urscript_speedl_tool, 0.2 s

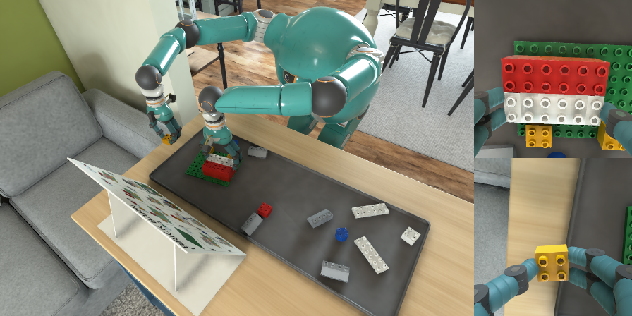R -300 701 787, 0 100 -1, 90 0 -44, 25, tips 0 -22 145, 12 20 146, -12 21 145. L -111 721 684, -1 100 -2, -91 0 42, 89, tips 0 54 145, 12 -52 146, -12 -52 146. Base. Camera 775, -6 72 69, 100 8 0

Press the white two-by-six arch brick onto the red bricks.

speedl(in_tool([0.000, 0.000, 0.000, 0.00, 0.00, 0.00]), a=5) # right
rq_move(234) # right
set_thumb([0.000, 0.000, 0.000]) # right
set_index([0.000, 0.000, 0.000]) # right
set_middle([0.000, 0.000, 0.000]) # right
speedl(in_tool([-0.004, -0.001, -0.023, 0.00, 0.00, 0.00]), a=5) # left
rq_move(105) # left
set_thumb([0.000, 0.000, 0.000]) # left
set_index([0.000, 0.000, 0.000]) # left
set_middle([0.000, 0.000, 0.000]) # left
set_base([0.000, 0.000, 0.00])
